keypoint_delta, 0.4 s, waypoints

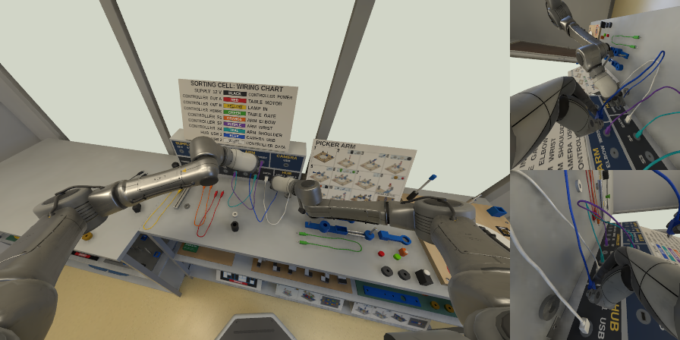R 117 634 556, 12 66 74, -98 -6 21, 2, tips 16 37 134, 17 63 135, 7 48 67, -11 47 60. L -12 471 500, 19 72 67, -97 2 26, 2, tips 16 -38 134, 17 -65 137, 7 -49 67, -11 -46 60. Base. Camera 1499, 0 70 72, 100 0 0

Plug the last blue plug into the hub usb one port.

R500500500495499501504500499t503531487i505468484m500500501r500500500 L500500500504499498496499501t504483494i503519494m500500500r500500500 B500500500
